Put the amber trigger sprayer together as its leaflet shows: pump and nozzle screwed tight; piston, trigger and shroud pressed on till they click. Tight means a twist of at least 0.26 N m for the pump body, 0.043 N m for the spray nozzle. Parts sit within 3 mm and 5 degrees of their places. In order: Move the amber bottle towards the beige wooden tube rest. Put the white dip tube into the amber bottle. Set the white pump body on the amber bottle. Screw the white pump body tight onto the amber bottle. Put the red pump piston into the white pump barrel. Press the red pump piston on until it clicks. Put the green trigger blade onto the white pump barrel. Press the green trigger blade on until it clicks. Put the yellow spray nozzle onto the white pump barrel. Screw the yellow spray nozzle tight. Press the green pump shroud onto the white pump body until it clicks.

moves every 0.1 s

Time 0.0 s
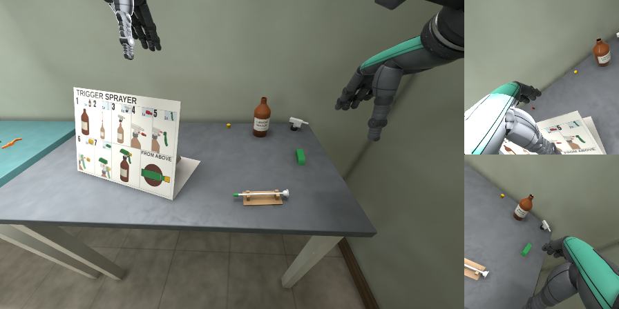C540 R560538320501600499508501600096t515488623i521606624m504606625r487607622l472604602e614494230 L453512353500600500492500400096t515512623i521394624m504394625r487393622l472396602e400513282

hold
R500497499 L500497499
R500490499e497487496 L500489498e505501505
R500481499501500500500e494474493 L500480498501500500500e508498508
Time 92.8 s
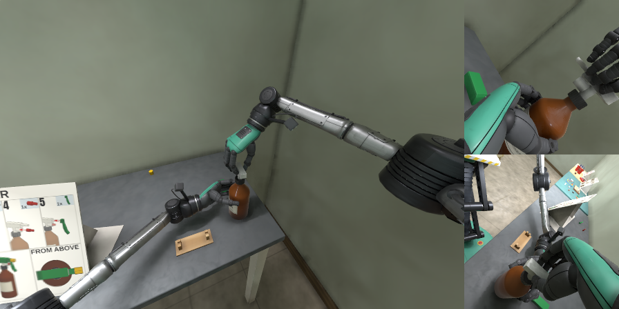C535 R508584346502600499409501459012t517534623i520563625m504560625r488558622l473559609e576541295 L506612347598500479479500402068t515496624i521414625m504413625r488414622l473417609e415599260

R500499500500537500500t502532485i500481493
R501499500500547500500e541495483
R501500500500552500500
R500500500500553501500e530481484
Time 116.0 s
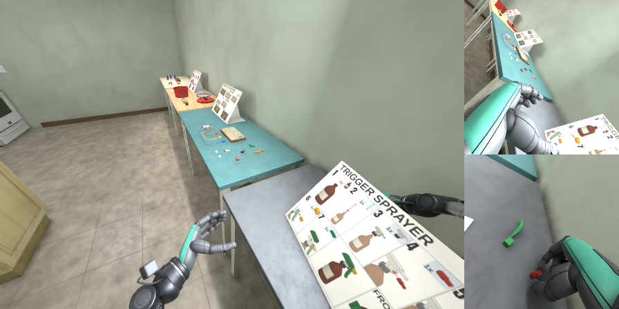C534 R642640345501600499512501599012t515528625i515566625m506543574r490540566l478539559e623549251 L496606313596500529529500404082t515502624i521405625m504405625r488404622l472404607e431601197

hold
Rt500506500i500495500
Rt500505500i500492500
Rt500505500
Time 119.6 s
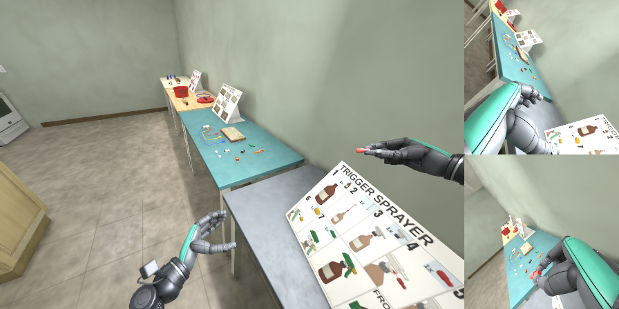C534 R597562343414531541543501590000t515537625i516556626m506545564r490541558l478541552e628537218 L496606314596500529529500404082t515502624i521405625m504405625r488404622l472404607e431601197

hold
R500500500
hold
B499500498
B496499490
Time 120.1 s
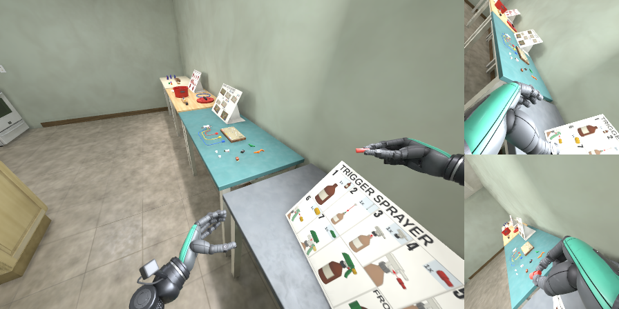C534 R597562343414530541543501590000t515537625i516556626m506545564r490541558l478541552e628537218 L496606313596500529529499404082t515502624i521405625m504405625r488404622l472404607e431601196

B490498478
B485497465
B480497454
B476497444
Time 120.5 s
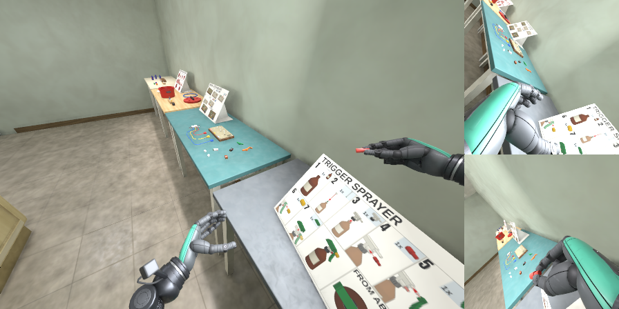C534 R597562343414530541543501590000t515537625i516556626m506545564r490541558l478541552e628537217 L496606313596500529529499404082t515502624i521405625m504405625r488404622l472404607e431601196

B472496435
B469496427
B467496422
B465496419
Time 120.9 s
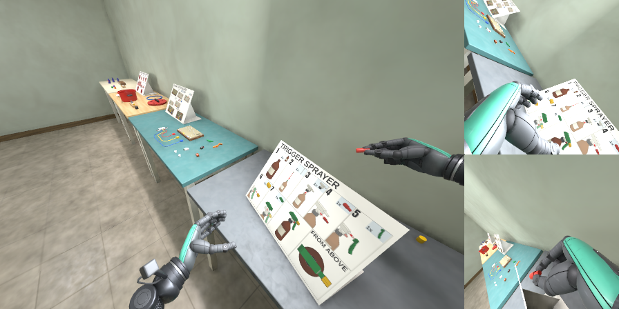C534 R597563343414530541543501590000t515537625i516556626m506545564r490541558l478541552e628537217 L496606313596500529529499404082t515502624i521405625m504405625r488404622l472404607e431601196

Rt502509497r499501500 B464495417
B464496417
B466496420
B468496425
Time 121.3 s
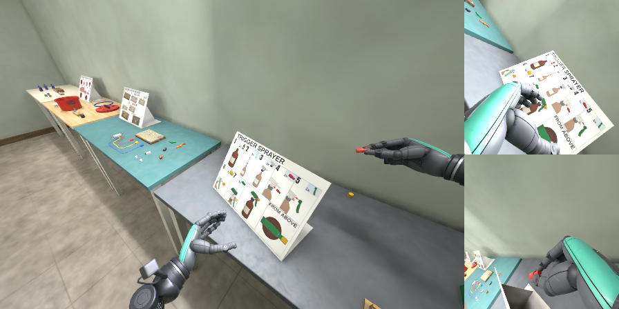C534 R597562343414530541543501590000t515537624i516556626m506545564r490542558l478541552e628537218 L496606314596500529529500404082t515502624i521405625m504405625r488404622l472404607e431601197

B470496431
B473496438
B478496448
B483497459
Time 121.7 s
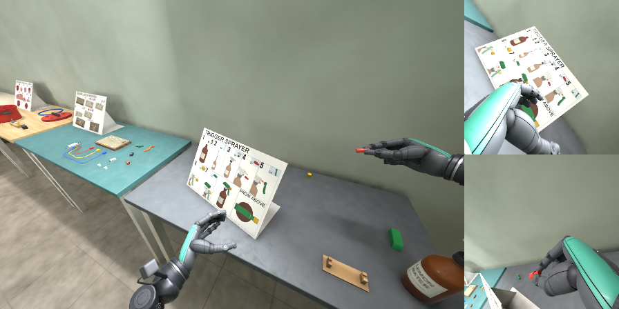C534 R597562343414530541543501590000t516537624i516556626m506545564r490542558l478541552e628537218 L496606314596500529529500404082t515502624i521405625m504405625r488404622l472404607e431601197

B488498471
B493499483
B498499492
B501497490
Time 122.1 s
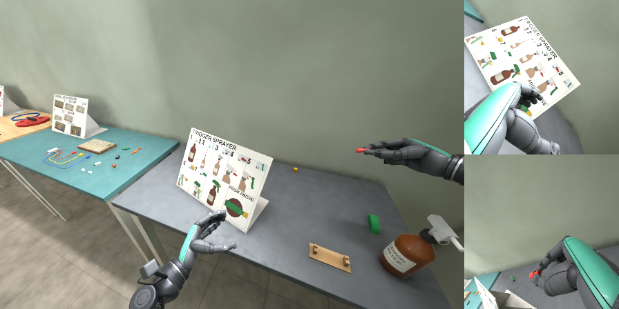C534 R597562343414530541543501590000t516537624i516556626m506545564r490542558l478541552e629537218 L496606314596500529529500404082t515502624i521405625m504405625r488404622l472404607e432601197

B502493480
B504489467
B505485456
B506482445
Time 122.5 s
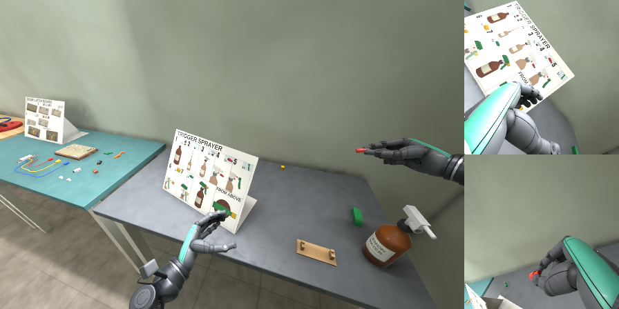C534 R597562343414530541543501590000t516537624i516556626m506545564r490542558l478541552e629537218 L496606314596500529529500404082t515502624i521405625m504405625r488404622l472404607e432601197

B507479436
B508476429
B508474423
B508473419
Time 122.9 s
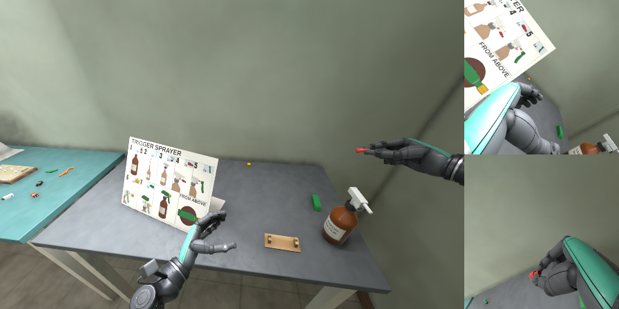C534 R597562343414530541543501590000t516537624i516556626m506545564r490542558l478541552e629537217 L496606313596500529529499404082t515502624i521405625m504405625r488404622l472404607e432601196

B508473417
B508472418
B508473420
B508475424
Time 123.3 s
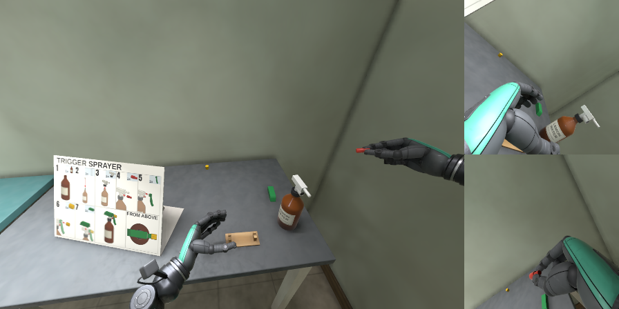C534 R597562343414530541543501590000t516537624i516556626m506545564r490542558l478541552e628537218 L496606313596500529529500404082t515502624i521405625m504405625r488404622l472404607e431601197

B508477429
B507479437
B506482447
B505486457
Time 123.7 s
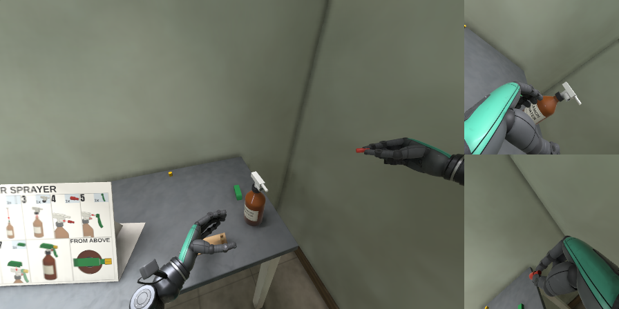C534 R597563343414530541543501590000t516537624i516556626m506545564r490542558l478541552e628537217 L496606313596500529529500404082t515502624i521405625m504405625r488404622l472404607e431601196

B504490468
B502494481
hold
hold
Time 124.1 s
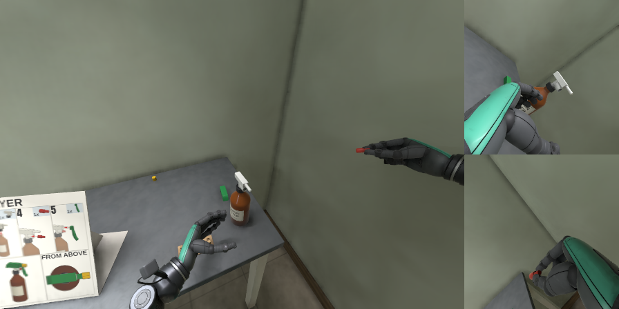C534 R597562343414530541543501590000t516537624i516556626m506545564r490542558l478541552e628537218 L496606313596500529529500404082t515502624i521405625m504405625r488404622l472404607e431601196

hold
hold
hold
L500498508500503503500i500499500m500499500r500499500
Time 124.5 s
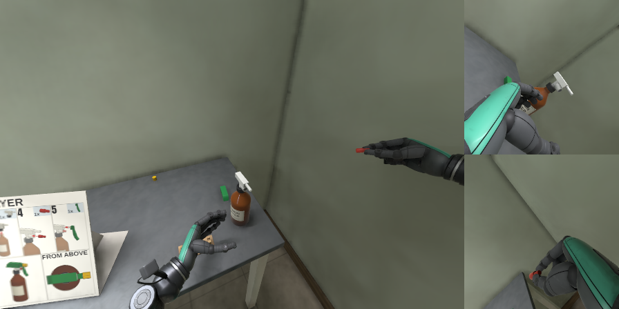C534 R597562343414530541543501590000t516537624i516556626m506545564r490542558l478541552e628537218 L496606313596500529529500404082t515502624i521405625m504405625r488404622l472404607e431601196

L498495519500506506500t500505500i500495500m500495500r500495500l500496498
L494492533501510510500r500495500e474514547
L490492543500514512500e481514559
L485497551498517510500
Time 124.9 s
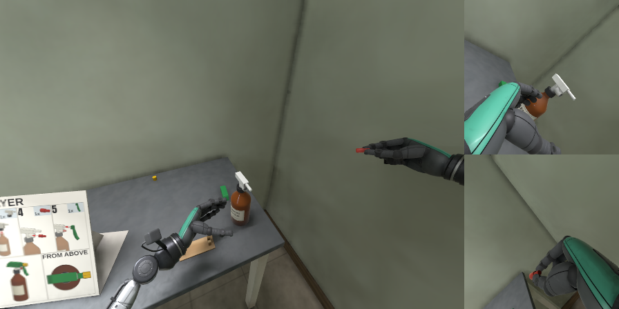C534 R597562343414530541543501590000t516537624i516556626m506545564r490542558l478541552e629537218 L495604325598512516516503401092t515507624i521400625m504400625r488400622l473402605e422605214

L481502555496519505500
L478511554496521499500
L480517550496522495500
L488521542498522494500
